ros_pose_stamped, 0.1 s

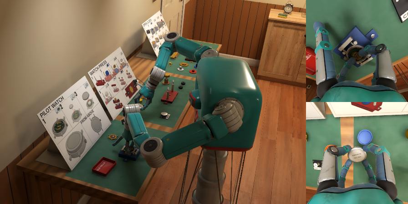R 405 -254 81, 40 2 -92, -81 -45 -36, 41, tips 0 -27 124, 27 0 123, 0 27 123, -27 0 123. L 429 85 31, 0 0 -100, -29 -96 0, 15, tips 0 15 110, 86 0 117, 0 -14 110, -86 0 117. Base. Camera 331 1489 1108, 0 -87 -50, -100 -3 5
right_pose: {position: {x: 0.4054, y: -0.2542, z: 0.0806}, orientation: {x: -0.836, y: 0.510, z: -0.168, w: 0.116}}
right_gripper: {position: 0.0411}
right_thumb: {thumb_x: 0.0000, thumb_y: -0.0270, thumb_z: 0.1237}
right_index: {index_x: 0.0273, index_y: 0.0000, index_z: 0.1231}
right_middle: {middle_x: 0.0000, middle_y: 0.0275, middle_z: 0.1230}
right_ring: {ring_x: -0.0275, ring_y: 0.0000, ring_z: 0.1231}
left_pose: {position: {x: 0.4292, y: 0.0851, z: 0.0308}, orientation: {x: -0.989, y: 0.148, z: 0.000, w: 0.002}}
left_gripper: {position: 0.0154}
left_thumb: {thumb_x: 0.0000, thumb_y: 0.0148, thumb_z: 0.1104}
left_index: {index_x: 0.0862, index_y: 0.0000, index_z: 0.1166}
left_middle: {middle_x: 0.0000, middle_y: -0.0140, middle_z: 0.1105}
left_ring: {ring_x: -0.0862, ring_y: 0.0000, ring_z: 0.1167}
base: {forward: 0.0000, left: 0.0000, turn_left: 0.000}

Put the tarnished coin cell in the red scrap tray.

right_pose: {position: {x: 0.4056, y: -0.2541, z: 0.0806}, orientation: {x: -0.836, y: 0.510, z: -0.168, w: 0.116}}
right_gripper: {position: 0.0265}
right_thumb: {thumb_x: 0.0000, thumb_y: -0.0212, thumb_z: 0.1219}
right_index: {index_x: 0.0205, index_y: 0.0000, index_z: 0.1209}
right_middle: {middle_x: 0.0000, middle_y: 0.0198, middle_z: 0.1204}
right_ring: {ring_x: -0.0215, ring_y: 0.0000, ring_z: 0.1213}
left_pose: {position: {x: 0.4293, y: 0.0854, z: 0.0296}, orientation: {x: -0.989, y: 0.147, z: 0.000, w: 0.002}}
left_gripper: {position: 0.0007}
left_thumb: {thumb_x: 0.0000, thumb_y: 0.0116, thumb_z: 0.1094}
left_index: {index_x: 0.0871, index_y: 0.0000, index_z: 0.1153}
left_middle: {middle_x: 0.0000, middle_y: -0.0097, middle_z: 0.1085}
left_ring: {ring_x: -0.0870, ring_y: 0.0000, ring_z: 0.1153}
